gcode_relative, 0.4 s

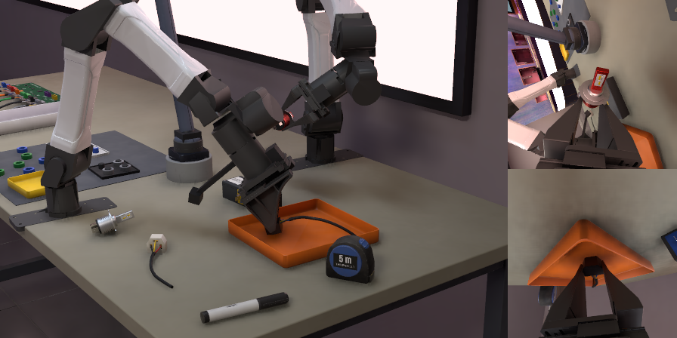R 377 -20 874, 35 47 -81, -81 58 -2, 31. L 169 133 991, -37 -74 -57, 48 37 -79, 29. Camera 1586 -726 1441, -83 46 -32, 49 87 -2

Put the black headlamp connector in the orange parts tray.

T1 G91 G1 X-0.3 Y-0.2 Z-1.0 A0.0 B0.0 C0.0 S50.4
T2 G91 G1 X0.0 Y0.0 Z0.0 A0.0 B0.0 C0.0 S18.5
